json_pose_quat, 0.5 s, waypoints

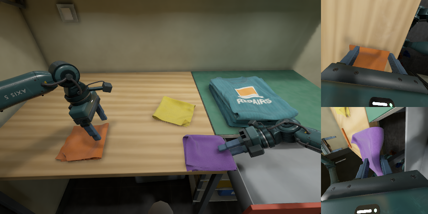R 446 -227 811, -1 85 -53, 0 -53 -85, 32. L 490 210 892, 0 -22 -98, -100 -6 1, 84. Base. Head 0 40. Camera 114 0 1296, 77 0 -64, 0 -100 0
{"right": {"position": [0.446, -0.227, 0.811], "rotation": [0.486, -0.874, -0.002, 0.003], "gripper": 0.032}, "left": {"position": [0.490, 0.210, 0.892], "rotation": [0.078, 0.722, -0.683, 0.076], "gripper": 0.084}, "base": [0.000, 0.000, 0.000], "head": [0.001, 0.698]}

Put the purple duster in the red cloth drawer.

{"right": {"position": [0.446, -0.229, 0.813], "rotation": [0.486, -0.874, -0.005, 0.005], "gripper": 0.020}, "head": [0.000, 0.696]}
